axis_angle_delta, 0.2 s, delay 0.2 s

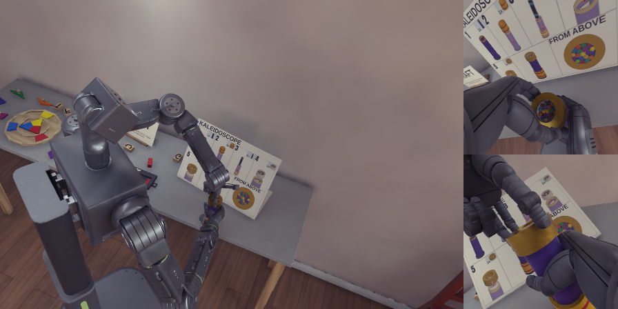R 475 -12 854, 18 95 -26, 98 -18 3, 11, tips 15 17 103, 18 45 103, 3 37 100, -9 42 101, -20 53 92. L 464 -38 919, -17 -22 -96, -53 -80 27, 52, tips 17 -5 105, 18 -72 105, 4 -69 105, -8 -34 50, -18 -34 45. Base. Camera -148 -701 2128, 49 49 -72, 80 -59 14

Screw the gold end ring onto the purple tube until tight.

right position: -0.2 0.0 -0.5; rotation: 0.42 0.89 0.16 1.0; gripper: 0.0; thumb: -0.3 2.2 -0.5; index: -0.1 -0.6 -0.2; middle: 0.0 -0.2 -0.1; ring: 0.0 -0.3 -0.1; little: -1.3 -0.4 -0.1
left position: 0.2 -0.1 -0.1; rotation: -0.04 -0.01 -1.00 16.5; gripper: 3.3; thumb: -0.7 -2.0 -0.2; index: 0.2 1.2 0.0; middle: 0.2 0.6 -0.1; ring: 0.0 -0.1 -0.1; little: 0.0 -0.1 -0.1
base: 0.0 0.0 0.0
